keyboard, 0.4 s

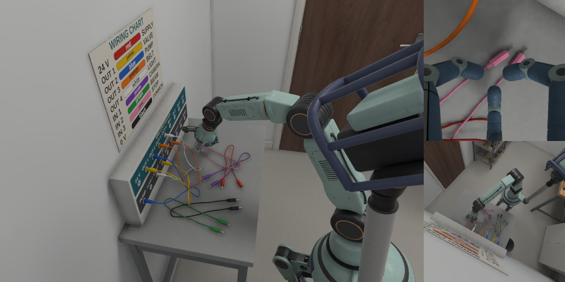R -60 788 914, -25 92 29, 40 -17 90, 25, tips 0 -22 133, 17 10 133, -17 10 133. Base. Camera 829, -1 64 77, 100 2 0

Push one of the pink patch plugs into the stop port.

> d1 s1 x5 thumb 0 2 -1 index -2 0 0 middle 2 0 0
